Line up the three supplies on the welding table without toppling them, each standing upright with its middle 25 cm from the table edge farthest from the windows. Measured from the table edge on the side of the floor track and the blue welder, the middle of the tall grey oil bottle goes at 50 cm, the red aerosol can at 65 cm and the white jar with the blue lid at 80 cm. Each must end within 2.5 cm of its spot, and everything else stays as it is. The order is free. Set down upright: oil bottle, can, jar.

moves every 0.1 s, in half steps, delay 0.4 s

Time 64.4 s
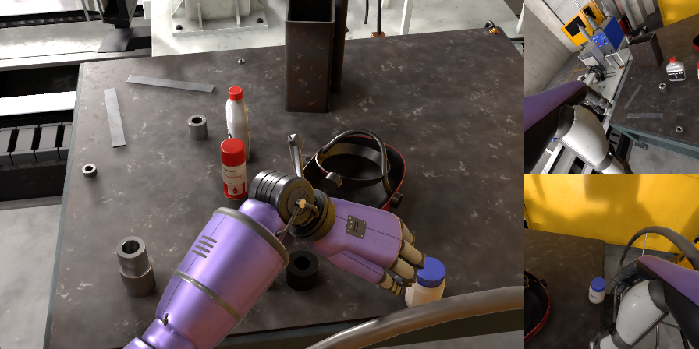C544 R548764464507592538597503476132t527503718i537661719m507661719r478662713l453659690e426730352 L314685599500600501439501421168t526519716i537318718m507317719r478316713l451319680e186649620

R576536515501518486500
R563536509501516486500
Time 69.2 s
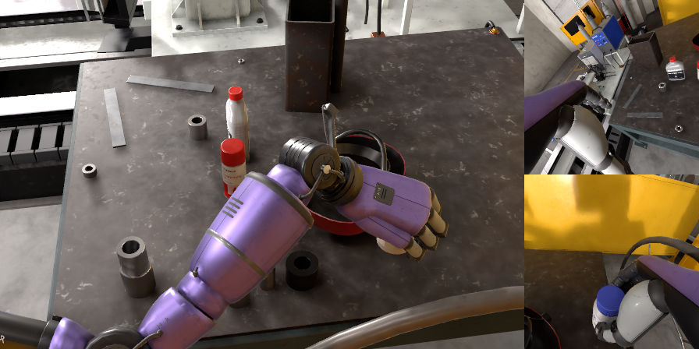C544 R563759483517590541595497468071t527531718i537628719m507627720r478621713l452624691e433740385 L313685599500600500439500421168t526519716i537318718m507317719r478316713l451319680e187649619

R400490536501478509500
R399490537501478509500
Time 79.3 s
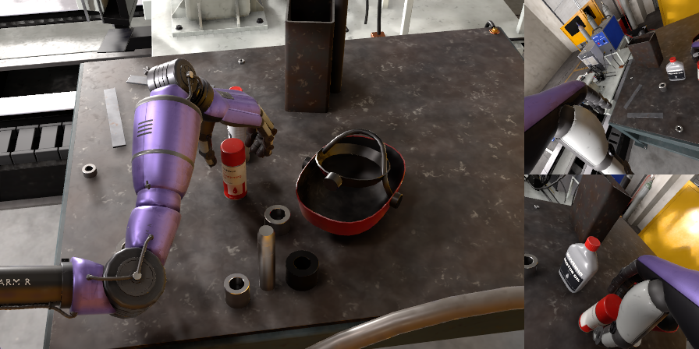C544 R473788568500600500584500553090t526522718i536638720m507638719r478640713l452642691e429750432 L313685599500600500439500421168t526519716i537318718m507317719r478316713l451319680e186649620

R499510498t500511500i500494500m500490500r500489500l500489500
Rt500500499i500499500m499500500r500494500l500494500
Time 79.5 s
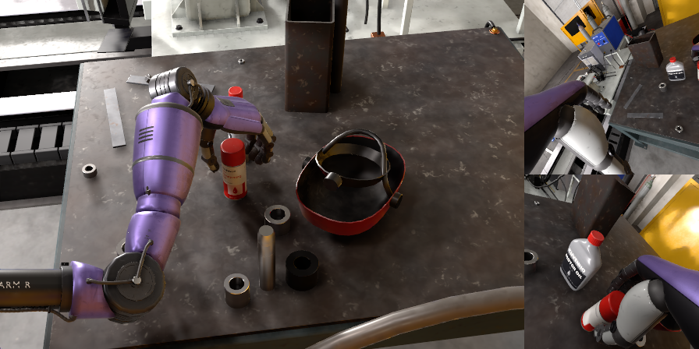C544 R473794568500600500584500553077t526527718i536630720m507630719r478632713l452636691e428753431 L313685599500600500439500421168t526519716i537318718m507317719r478316713l451319680e186649620

Rt500508498i500496499m500500499l500496500
Rt501517497i500492498m500498498l500499500
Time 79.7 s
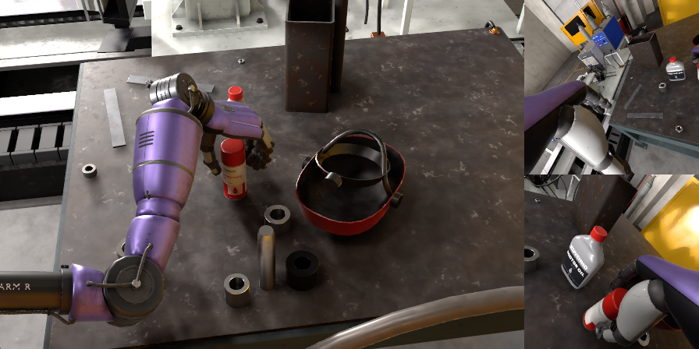C544 R473797569500600500585500553064t527534718i536623720m507623719r478624713l452629691e427754430 L313685599500600500439500421168t526519716i537318718m507317719r478316713l451319680e186649620

Rt502523496i500489497m501495498
Rm500494498
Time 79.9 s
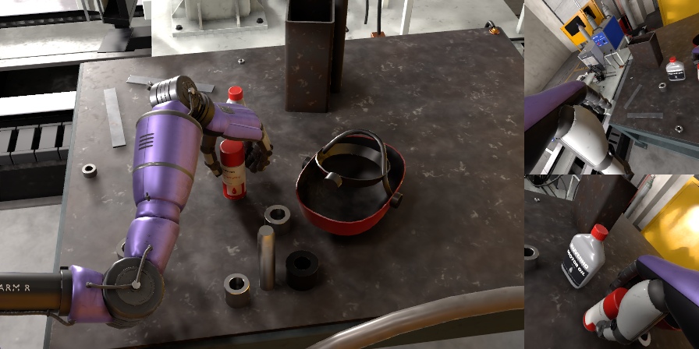C544 R473798569500600500585500553059t526535718i536620720m507620720r478617713l452621691e427755430 L313685599500600500439500421168t526519716i537318718m507317719r478316713l451319680e186649620

R499498498t502523496i499486497m500491498r500498500l500497500
hold
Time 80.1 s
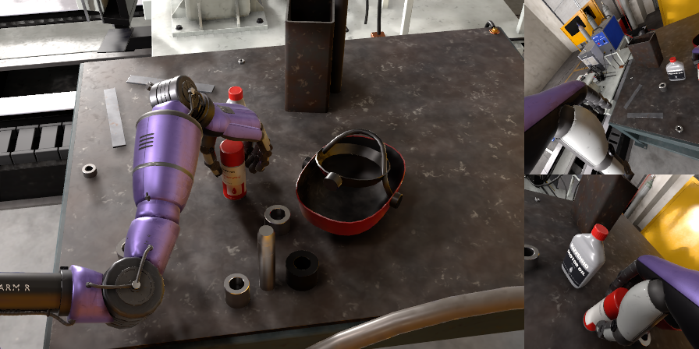C544 R473798569500600500585500553059t526535717i537620720m507621719r478616713l452620691e427755430 L313685599500600500439500421168t526519716i537318718m507317719r478316713l451319680e186649620

R499496498
Rt501523496
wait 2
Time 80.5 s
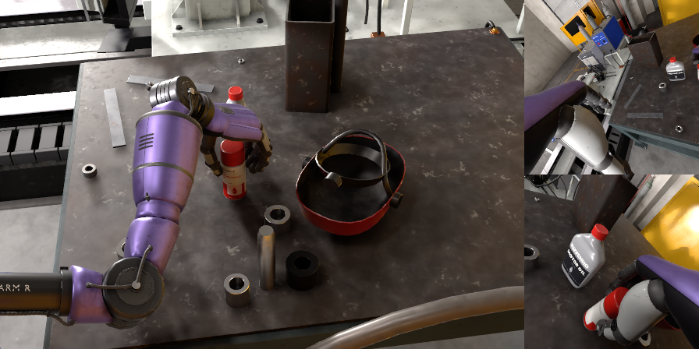C544 R473798569500600500585500553057t527537717i537620719m507620719r478615713l452618691e427755430 L313685599500600500439500421168t526519716i537318718m507317719r478316713l451319680e186649620

R497482499
R495464499500498500500
R487438501e501474530
R473422502500498500500e503468536
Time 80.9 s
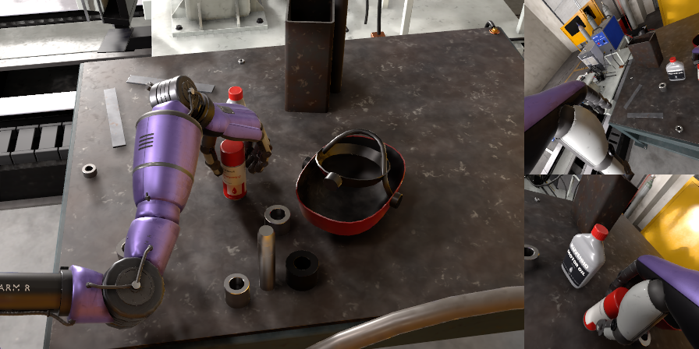C544 R473798569500600500585500553057t527537718i537620720m507620719r478614713l452617691e427755430 L313685599500600500439500421168t526519716i537318718m507317719r478316713l451319680e186649620

R450420506500496500500e499472542
R430428511498492501500
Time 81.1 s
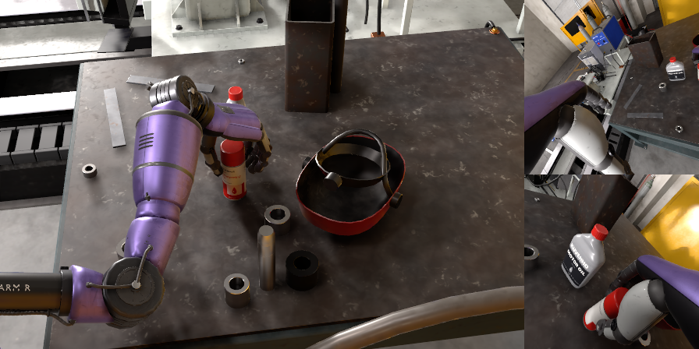C544 R473797568500600500585500553057t527537718i536620720m507621720r478614713l452617691e427755430 L313685599500600500439500421168t526519716i537318718m507317719r478316713l451319680e186649620

R411446515498492501500
R401464517497492502500
